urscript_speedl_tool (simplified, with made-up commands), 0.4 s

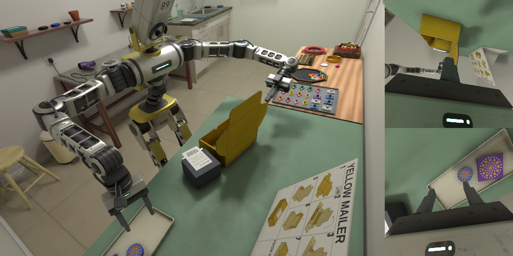R -210 554 292, 19 95 -24, -80 1 -60, 66. L 308 508 817, -63 50 -59, 68 0 -73, 0. Base. Camera 672, -6 62 78, 100 10 0

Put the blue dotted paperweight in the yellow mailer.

right: speedl(in_tool([0.015, 0.112, 0.113, -0.01, 0.06, 0.00]), a=5)
right: rq_move(101)
left: speedl(in_tool([0.000, 0.000, 0.000, 0.00, 0.00, 0.00]), a=5)
left: rq_move(255)
set_base([0.000, 0.000, 0.000])
